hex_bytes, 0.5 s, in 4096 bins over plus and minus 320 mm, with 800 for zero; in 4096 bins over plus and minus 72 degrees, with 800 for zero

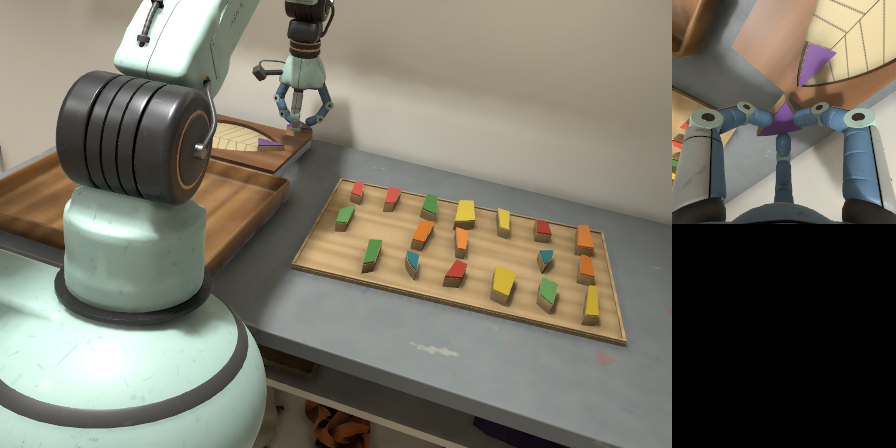R -24 509 1227, 0 100 0, 14 0 99, 26, tips 0 -22 132, 18 10 132, -18 9 133. Base. Camera 600, 5 51 86, 100 -10 0

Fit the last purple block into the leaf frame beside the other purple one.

94E8C28787FD804844EC28008078057FB7FF7FB8067FA800800800800
